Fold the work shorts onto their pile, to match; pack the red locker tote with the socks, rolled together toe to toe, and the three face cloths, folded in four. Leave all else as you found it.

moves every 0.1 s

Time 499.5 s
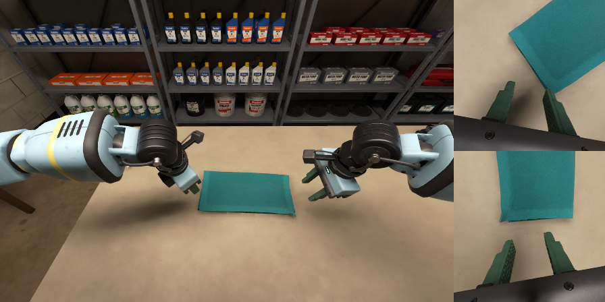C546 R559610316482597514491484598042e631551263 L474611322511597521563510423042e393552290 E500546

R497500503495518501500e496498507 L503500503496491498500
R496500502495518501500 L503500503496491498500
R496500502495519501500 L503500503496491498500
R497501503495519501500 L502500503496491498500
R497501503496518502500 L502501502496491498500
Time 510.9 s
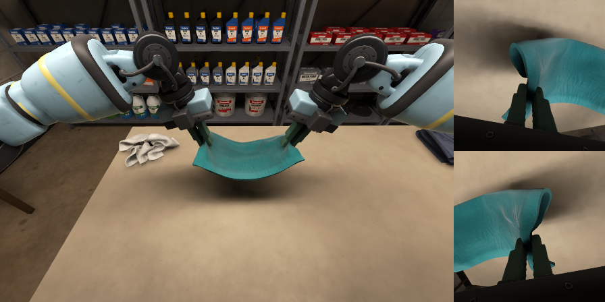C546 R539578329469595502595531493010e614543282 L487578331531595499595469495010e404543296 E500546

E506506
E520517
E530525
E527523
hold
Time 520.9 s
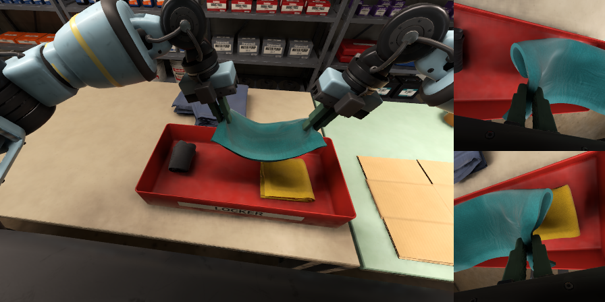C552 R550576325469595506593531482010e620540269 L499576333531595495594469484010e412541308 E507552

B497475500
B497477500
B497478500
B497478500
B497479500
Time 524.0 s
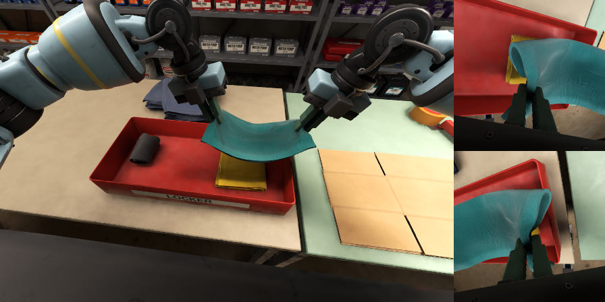C552 R545576325470595506593531482010e617540272 L494577333531595495594469484010e406542306 E507552

R472503498 L472500499500501501500
R471504498 L472500499
R472504498 L472501499
R473505499500501500500 L473501500500500501500
R474506499 L474501500
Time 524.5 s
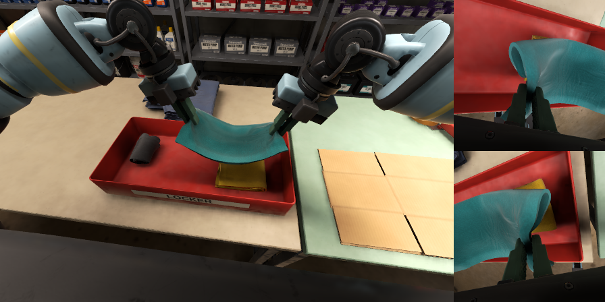C552 R529578324470595506593531482010e608541279 L477577333530595495594470483010e394543300 E507552

R474506500 L475501501
R475506500 L476501501500501501500
R475507500 L477501501
R475508500 L479501501500500501500
R475508501 L479501501
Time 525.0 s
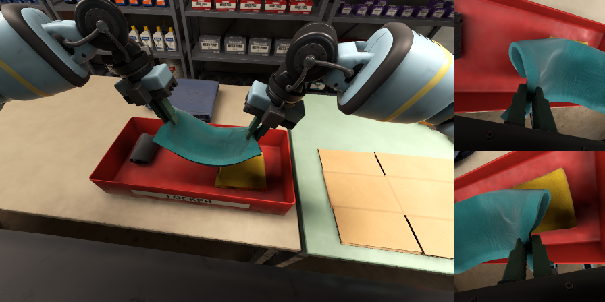C552 R517582324470595506593531481010e598542285 L466578333529596495594471483010e386544295 E507552

R476509502 L478501502500500501500
R475511502e479501509 L478501503500500502500
R475513503 L478501503
R475514504 L478501503501500502500
R476515503 L479501503
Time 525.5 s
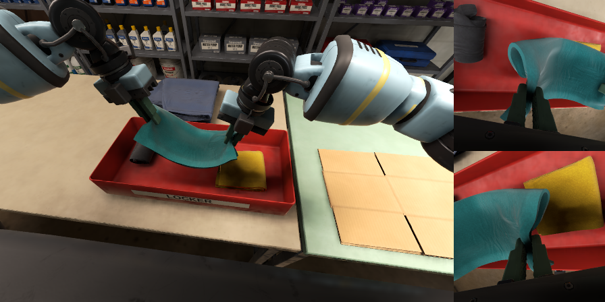C552 R502588326470595506593531481010e587544290 L453578335526596495595473483010e380544290 E507552

R476516503 L480501503e490496491
R477517503 L481501503500500502500
R478518503 L482501503
R479519503 L484501502
R480520503 L486501502500500501500
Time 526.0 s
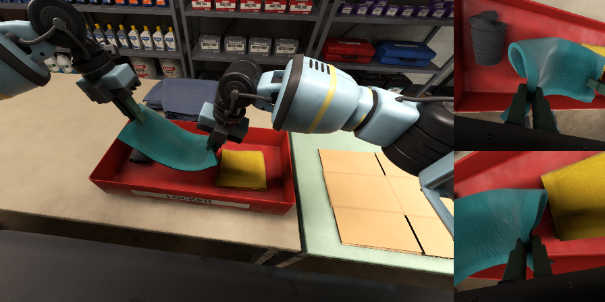C552 R490598328470595506593531481010e576549293 L443579336524597495595475483010e375542286 E507552

R481520503 L489501502500500502500
R483520502 L492502501501500502500
R485521501 L494503501501500502500
R487521502 L496506500500500502500
R488522502 L497509500500500502500
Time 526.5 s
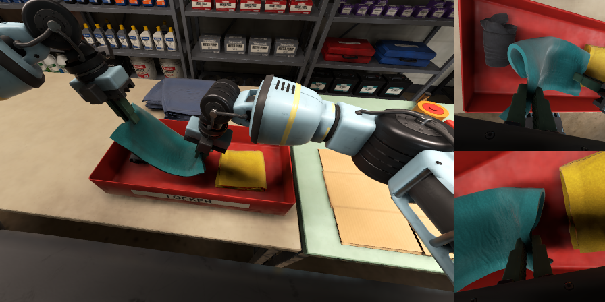C552 R481609329470595506593531481010e566555293 L439580337521598496596478483010e374543285 E507552

R490524502 L498514501501500502500
R490524501 L498517501501500502500
R493523501 L499517500500500502500
R494520501 L499514500500500502500
R497515500 L500511500
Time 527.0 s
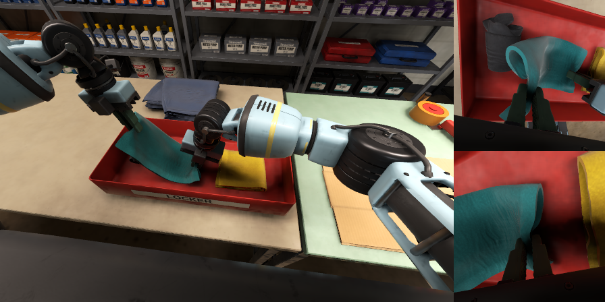C552 R476620330470595506593531481010e561561292 L438587337518598497597482482010e374545284 E507552

R497510500 L500508500
R498505500 L500504500
R500502500
L500500500
hold
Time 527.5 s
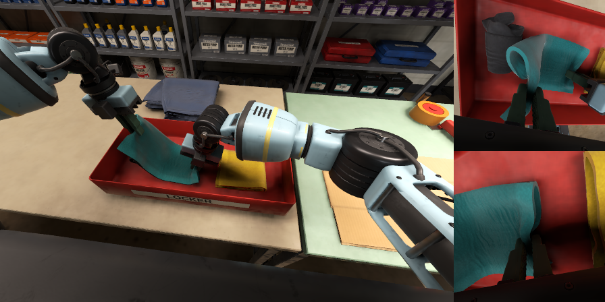C552 R475624330470595506593531481010e560563292 L438590337517598497597482482010e374546284 E507552

R500500500
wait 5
R500500500500500500509
R502499500500500499500 L502500500500500501500
R503499500500500498510 L503501500501500502500
R504499500499500497506 L504502499501500503500
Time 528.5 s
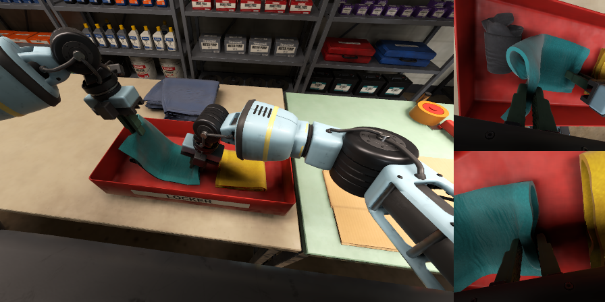C552 R476624330471595506594530481022e560562292 L439591337516599497597484482010e374546285 E507552

R504499499499500497505 L504502499500500503500
R504498499500500497500 L504501500500500503500
R504498499500500497510 L504501500
R504498500499500497500 L505502499500500502500
R504499500499500497509 L504502499500500502500
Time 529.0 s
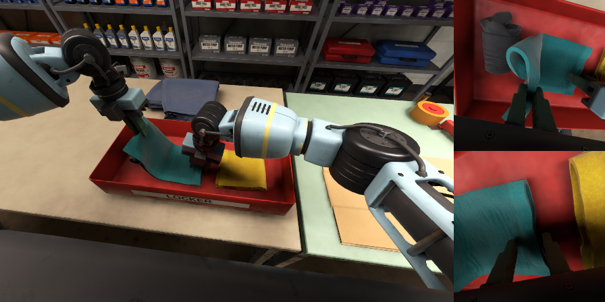C552 R478623330477597505595524481043e559560293 L441592336511599498598488482010e377546287 E507552

R504499499499500497500 L504501499501500503500
R503498499 L504501500
R502498500500500499500
L501500500500500501500
hold
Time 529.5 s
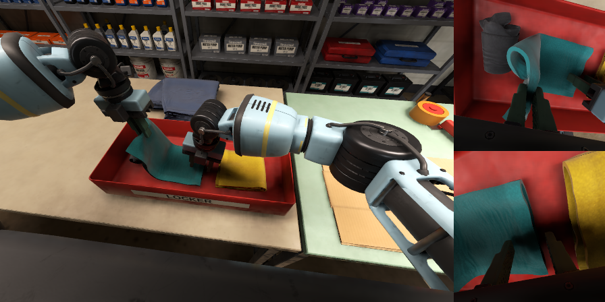C552 R480622330479598504596521481046e559559293 L442592336509600499598491482010e378546288 E507552

hold
hold
R502495499
R504488499 L502501499500500501500
R508481500 L503501499500500503500
R511477499 L504501500501500504500
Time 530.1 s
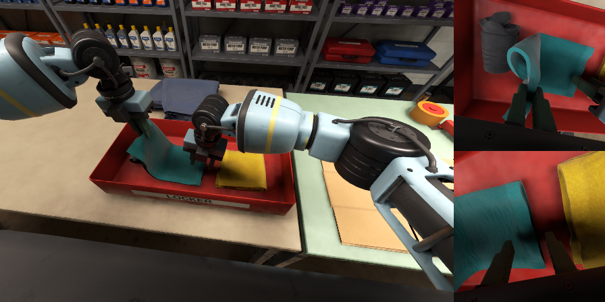C552 R481617329479598504596521481046e561557293 L443592336506600499598493482010e379546289 E507552

R515475498 L505501500501500503500
R518476497500500499500 L506502499501500503500
R521477497 L505501499500500504500
R524478497499500499500e523484499 L504501500500500504500
R527479497 L504501500501500504500
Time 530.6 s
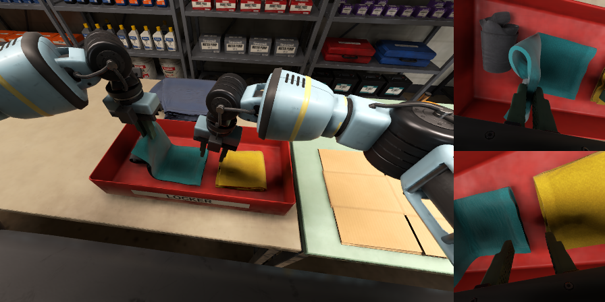C552 R492605328480598504596520481046e572549293 L446593336500600500598500482010e382546292 E507552

R529480497499500499500 L504502500501500504500
R530482496 L504502499501500503500
R531483496500500499500 L505502499500500503500
R533485496500500499500 L505502499500500504500
R533486496 L506502500501500504500
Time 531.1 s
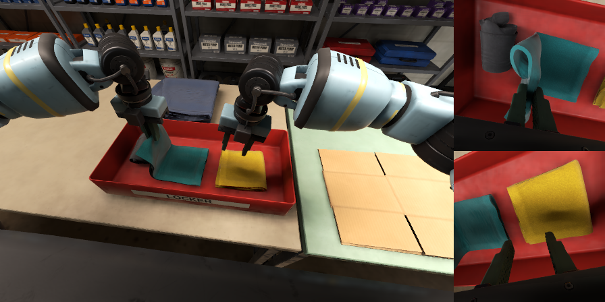C552 R508595326482598504596519481046e587544290 L448594335493600501598507482010e386546295 E507552

R533487496499500498500 L507503499501500504500
R532489496 L507503499501500505500
R532492496 L509505499501500506500
R533493497500500499500 L512506498501500507500
R534494497500500498500 L515508498501500507500
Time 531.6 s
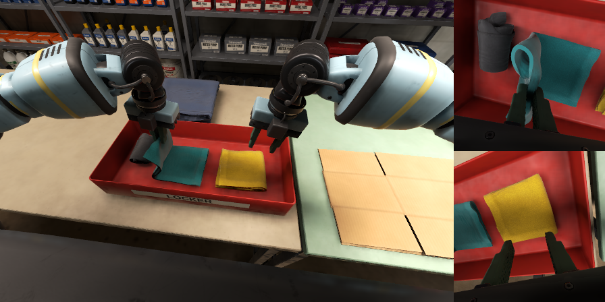C552 R524590323483599504597517480046e601542284 L452596335485599503597515483010e392546299 E507552

R534494496499500498500 L517509498501500507500e522498512
R534495496499500498500 L518512497501500508500e525494513
R533495496 L519513498502500509500e528491513
R529497496 L518515498502500509500e528491512
R524497497 L517514498501501507500e526491510
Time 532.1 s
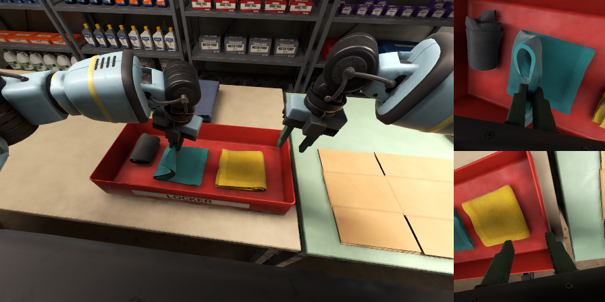C552 R543587321486599503597514480046e613540276 L462603334469595506593532483010e406543306 E507552

R518499498 L513513498500500505500e520497507
R512498499 L509509499501500504500e515501505
R506499499 L505505499
hold
hold
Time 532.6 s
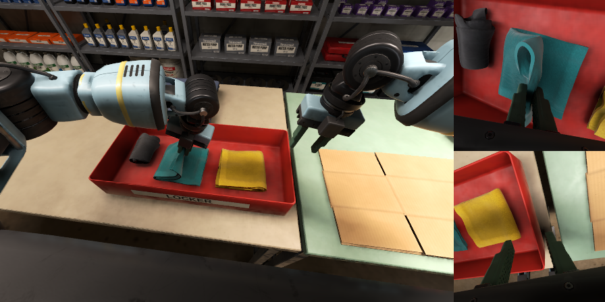C552 R549586320486599503597514480046e617540272 L466607333463593507591538483010e413543308 E507552

hold
hold
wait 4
R502500500 L502502500500500501500
R504500500 L505505500500500502500
R507500499 L508508499500500503500
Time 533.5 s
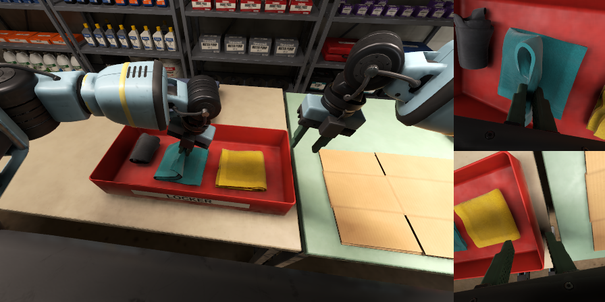C552 R550586320486599503597514480046e617540272 L467608333462592507591539483010e415543308 E507552

R508500499 L509510499501500504500
R509500499 L509511499501500504500e519499504
R509500499 L509512498501500505500e521494504
R509500499 L507511499501500506500e521497503
R508500499 L505511499501500508500e520503502
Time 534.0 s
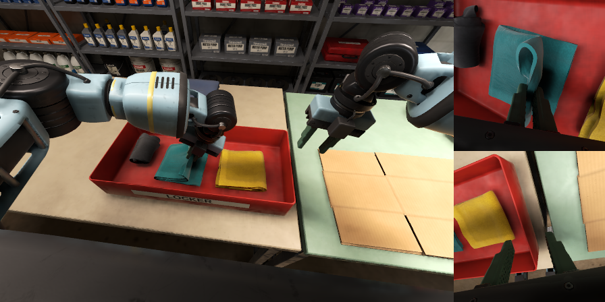C552 R554586319486599503597514480046e620540269 L471613332455589508587546484010e425543310 E507552

R507499500 L503510500501500509500e522503502
R506499499 L503510499501500509500e523501502
R506498499 L503508499502500509500e522499501
R507498499 L502507499502500509500e522499500
R507498500500500499500 L501506500502500509500e520499499
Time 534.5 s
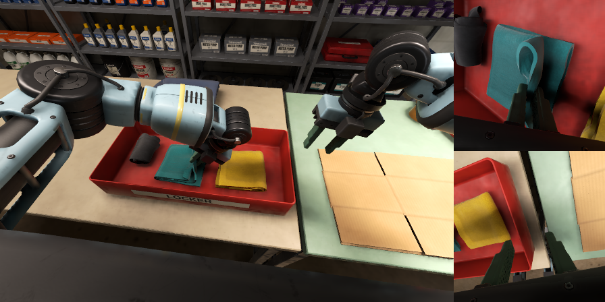C552 R557586319486599503597514480046e622540267 L473618332441580511579560486010e437544311 E507552

R507499500 L500506500501500508500e520498499
R506500500500500499500 L500505500501500507500e519499499
R506500499 L501503500501500506500e516499499
R504499499500500499500 L500502500501500505500
R503499499 L500502500501500504500
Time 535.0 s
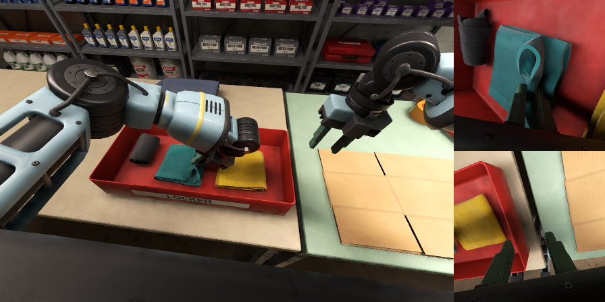C552 R561585318488599503597513480046e623540265 L473620332430571513570571488010e446544310 E507552

R501499500
hold
hold
L500499500499500500510
L501497500
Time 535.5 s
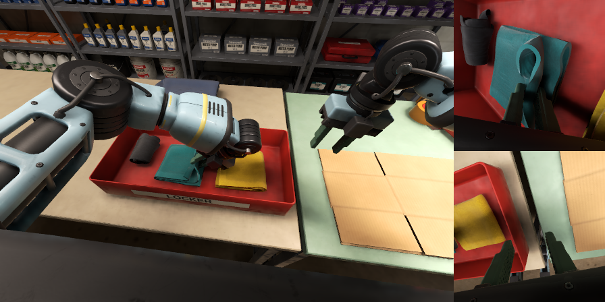C552 R561585318488599503597512480046e623540265 L473620332429569512568572488020e447544310 E507552

L501496500
L502496499500501500511
L502496499
L502496500500500500511
L501496500
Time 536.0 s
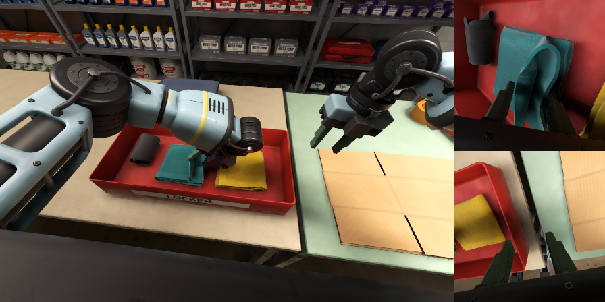C552 R561585318488599503597512480046e623540265 L474618332429569513568572487042e447543310 E507552

L501496500
hold
hold
hold
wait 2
R501500500500498500500 L507500499
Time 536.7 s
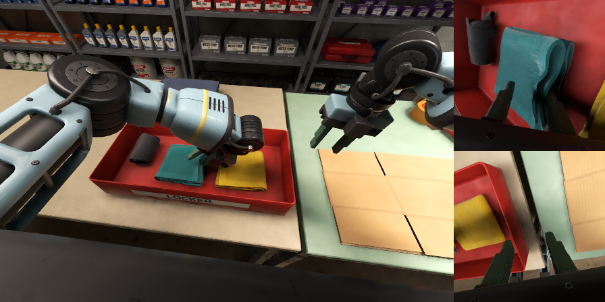C552 R561585318488599503597512480046e623540265 L474617332429569513568572487042e447542310 E507552

R501500500500495500500 L514498498500500499500
R501500500500493500500 L517496498500500498500
R501499500501491500500 L514493499499501496500e507491499
R501498501502490501500 L509487500496502491500e493483501
R502498501502489502497 L503480500494503487497
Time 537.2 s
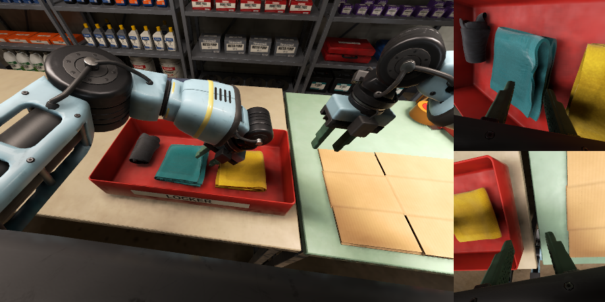C552 R562584318487599502599513496046e623540265 L481613331437576511575564483042e449539310 E507552

R502498502502488503500 L499476501494503485500
R501498503502488503500 L498475502494504486500
R502498503503488502500e502498497 L497478503494506488500
R502499502503488502500 L496483503494509490500
R502498502503488502500 L495486503495512492500
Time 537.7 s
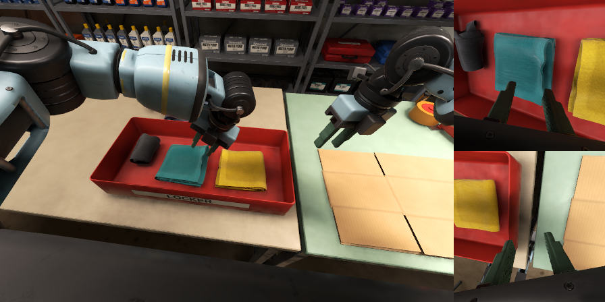C552 R563584320482598503597517519043e625541264 L480602332457590508584544467039e433531310 E507552

R502499502504487502497 L494488503495514494500
R502498502504487502500 L493488504496515495500
R502499502504487502500 L492489504496515494500
R502499502504488502500 L490489504496515494500
R502499502504488501500 L488489504495514495500
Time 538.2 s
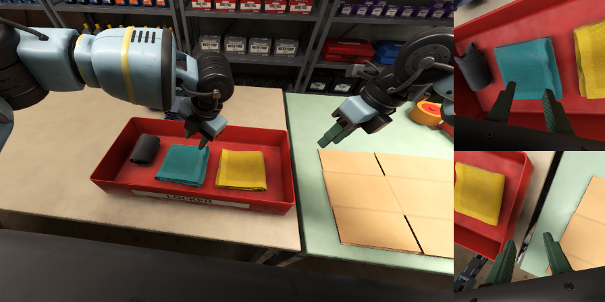C552 R564583321478597505590518541040e626542262 L476597334468594511576532444039e421527309 E507552

R502498502504487501500 L487489503496514495500
R502498502504487502497 L487491503496515494500
R502499501503487502500 L486492503496515494500
R502499501503487502500 L485491504496514495497
R502499502504487502500 L484492504495514495497
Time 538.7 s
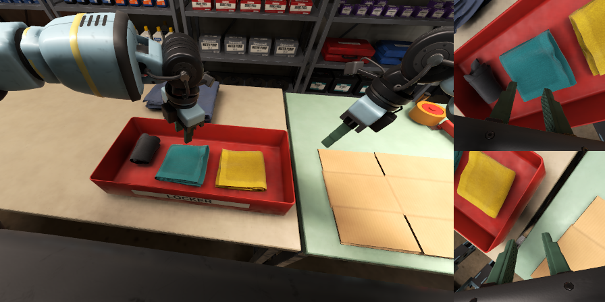C552 R565582322473596506575517564037e627543260 L468591336481598510559519421036e408526305 E507552

R502499502504487502500 L483493503495515494500
R502499501504488501500 L481494503496515494500
R502499501504488501500 L480495503496515495500
R502499501504487502500 L479496503496515495500
R502499502504487502497 L479497503496514494500
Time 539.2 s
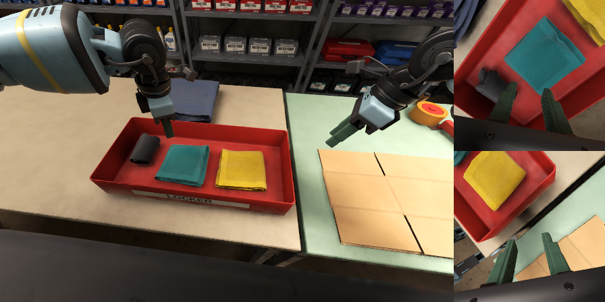C552 R566582322469595506557514581037e628544259 L458588338494600505536507407036e394528299 E507552

R502499501503489502500e501498499 L481498503496512495500e482502489
R501499501502491501500 L484499503497511496500
R501500501502493501500 L487499502498508497500
R501500500502495501500 L491500501498505498500
R501500500 L495500501
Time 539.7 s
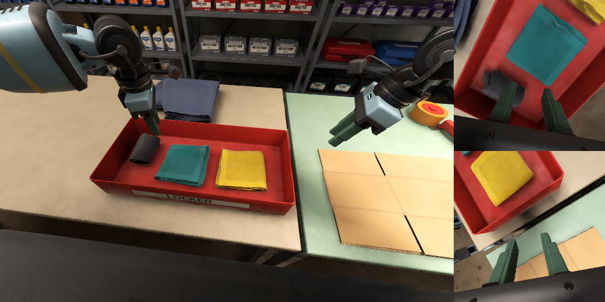C552 R567582323466594505545511589034e629544259 L451588339500600500521500402036e387530295 E507552

L499500501500501500500
hold
L500500500
E501498
E503489
E506478
E507474
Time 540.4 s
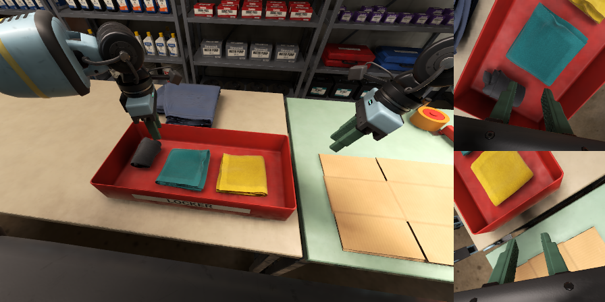C551 R567582322466594505545512588034e629545257 L451588339500600500520500402036e387530295 E507550

hold
hold
hold
hold
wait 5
B500502500
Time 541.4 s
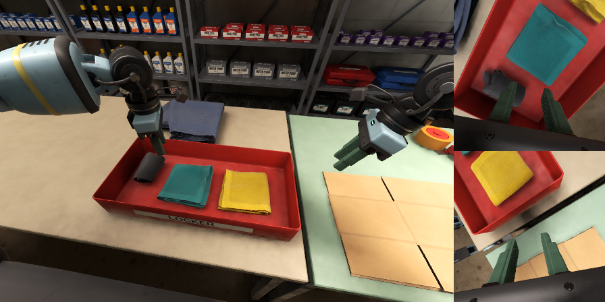C546 R569584319466594506547512587034e629546253 L453590339500600500518500402036e389532297 E508546

B500504500
B501505500
B501506500
B501507500
B501508500
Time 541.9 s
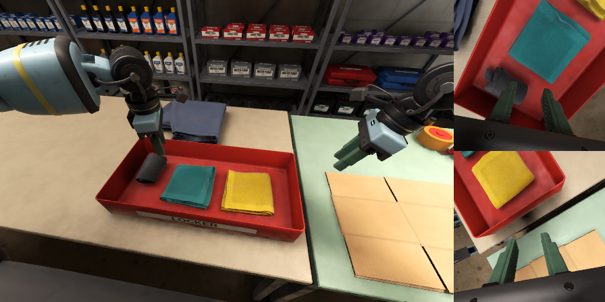C546 R569584319466594506547512587034e629546253 L453590339500600500518500402036e388532297 E508546

B501509500
B501510500
B501511500
B502512500
B502514500
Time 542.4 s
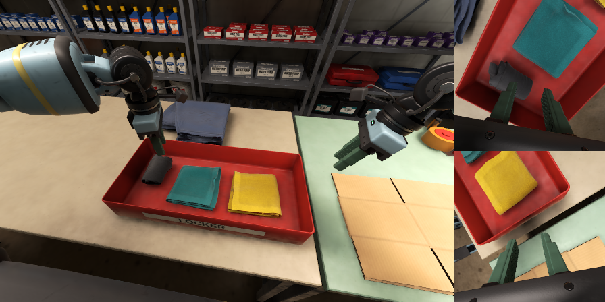C546 R569584319466594506547512587034e629546253 L453590339500600500518500402036e389532297 E508546

B502515500
B502516500
B502517500
B502518500
B502519500
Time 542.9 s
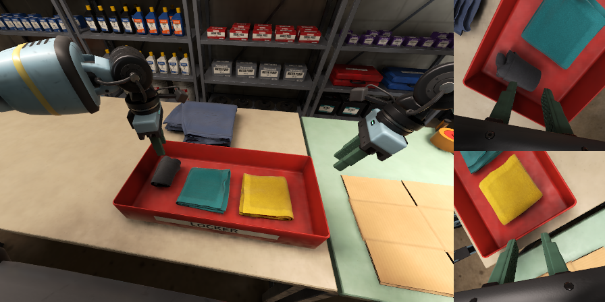C546 R569584319466594506547512587034e629546253 L453590339500600500518500402036e389532297 E508546

B503520501
B503522501
B503523500
B503523500
B503524500
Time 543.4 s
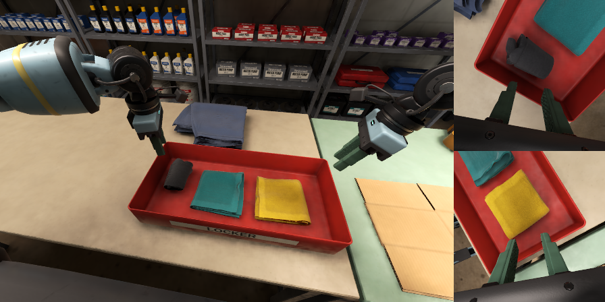C546 R569584319466594506547512587034e630546253 L454590339500600500518500402036e389532297 E508546

B503525500
B503526500
B503527500
B503529500
B504529500
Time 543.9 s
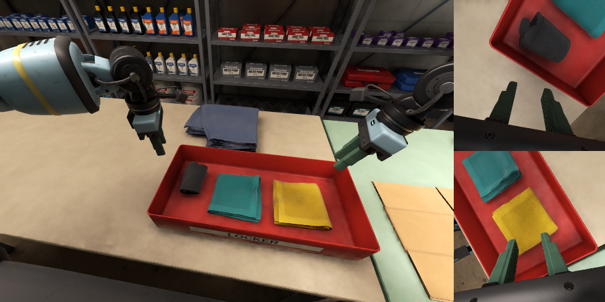C546 R569584319466594506547512587034e629546253 L453590339500600500518500402036e389532297 E508546

B504530500
B504531500
B504531501
B504532501
B504533500
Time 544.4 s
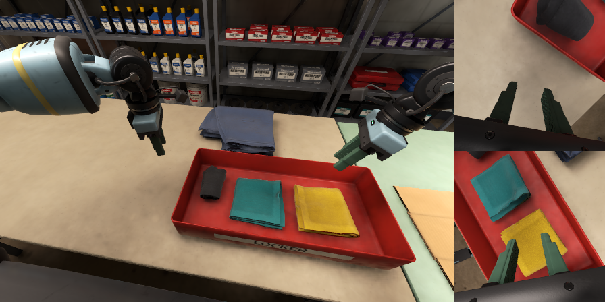C546 R569584319466594506547512587034e629546253 L453590339500600500518500402036e389532297 E508546

B504534500
B504535500
B504535500
B504536500
B504536500
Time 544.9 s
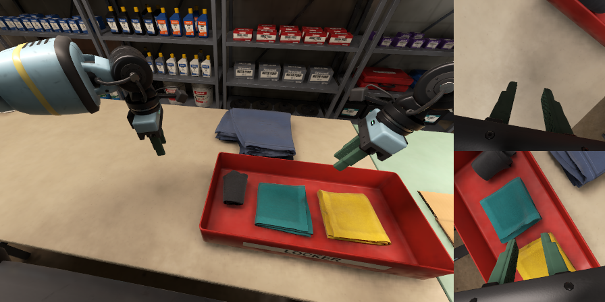C546 R569584319466594506547512587034e628546254 L454590339500600500518500402036e387532297 E508546

B505537500
B505538501
B505538501
B505538500
B505539500
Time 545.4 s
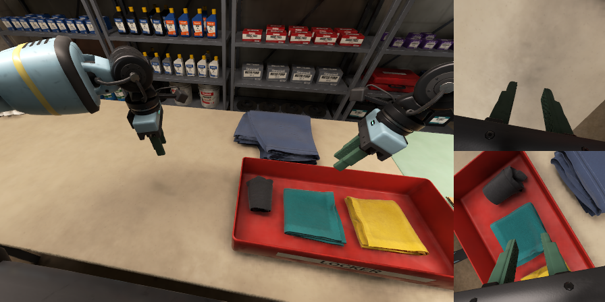C546 R569584319466594506547512587034e630546253 L454590339500600500518500402036e389532297 E509546

B505540500
B505540500
B505540500
B504540501
B505541501
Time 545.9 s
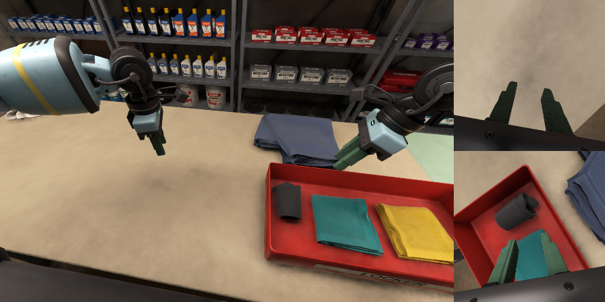C546 R569584319466594506547512587034e629546253 L453590339500600500518500402036e389532296 E508546

B505542500
B505542500
B505541500
B505541500
B505542500
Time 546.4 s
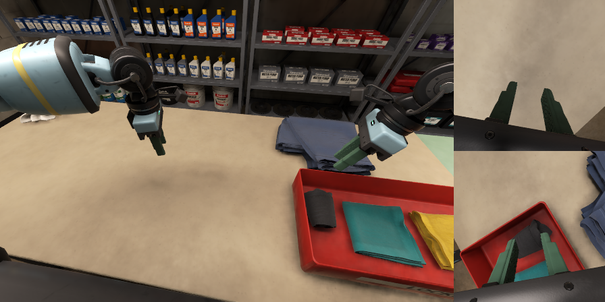C546 R569584319466594506547512587034e629546253 L453590339500600500518500402036e389532297 E509546

B505543500
B505542501
B505542501
B506542500
B506542500
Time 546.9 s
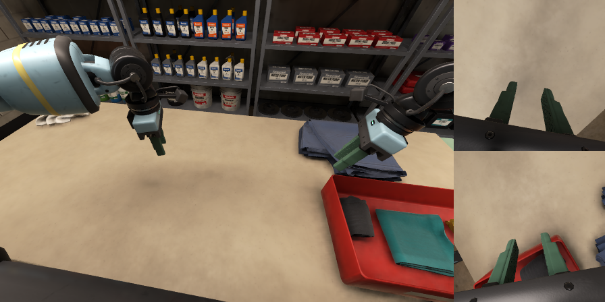C546 R569584319466594506547512587034e629546254 L453590339500600500518500402036e389532297 E508546

B505542500
B505542500
B505542500
B505542501
B505541501
